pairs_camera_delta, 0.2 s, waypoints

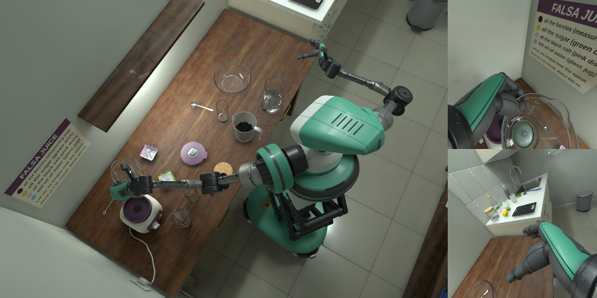R 400 -491 1758, -72 -22 66, 53 -79 31, 96, tips 15 -12 123, 21 106 124, 4 106 125, -13 107 122, -28 104 102. L -454 146 1514, -34 -22 91, 78 -60 15, 0, tips 15 -40 124, 21 -51 126, 4 -50 125, -12 -47 121, -28 -49 109. Base. Camera 1794, -4 -37 -93

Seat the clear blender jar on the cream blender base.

R: position x=+1 y=+0 z=+1 rotation rx=+0.3 ry=+0.2 rz=-0.1 thumb thumb_x=+0 thumb_y=+0 thumb_z=+0 index index_x=+0 index_y=+0 index_z=+0 middle middle_x=+0 middle_y=+0 middle_z=+0 ring ring_x=+0 ring_y=+0 ring_z=+0 little little_x=+0 little_y=+0 little_z=+0 | L: position x=-10 y=+84 z=-33 rotation rx=+0.4 ry=+1.9 rz=+1.9 thumb thumb_x=+9 thumb_y=-53 thumb_z=-43 index index_x=-4 index_y=+35 index_z=-22 middle middle_x=+2 middle_y=+18 middle_z=-11 ring ring_x=+1 ring_y=+8 ring_z=-5 little little_x=+0 little_y=+0 little_z=+0 | base forward=+0 left=+0 turn_left=+0.0
